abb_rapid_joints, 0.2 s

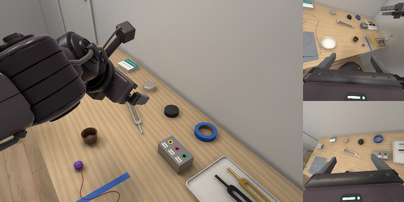R joints -45 -9 51 141 -53 -30 -118, 311 -395 280, 74 -14 -65, -43 -85 -31, 110. L joints 24 52 -44 113 -59 4 -115, 377 52 252, -2 -77 -64, -87 -31 40, 110. Torso joints 892. Camera -91 -526 569, 77 13 -63, 18 -98 1
T_ROB_R: MoveAbsJ [-45.4,-8.8,51.2,141.3,-52.9,-30.2,-118.4], vmax, fine, tool0;
T_ROB_R: g_MoveTo 110.0;
T_ROB_L: MoveAbsJ [24.2,52.4,-43.9,113.0,-59.5,3.9,-114.9], vmax, fine, tool0;
T_ROB_L: g_MoveTo 110.0;
Set_torso [891.7];

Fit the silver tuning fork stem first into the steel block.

T_ROB_R: MoveAbsJ [-45.3,-8.6,51.2,141.1,-52.9,-30.2,-118.3], vmax, fine, tool0;
T_ROB_R: g_MoveTo 70.0;
T_ROB_L: MoveAbsJ [24.1,52.5,-43.9,113.1,-59.5,3.9,-114.9], vmax, fine, tool0;
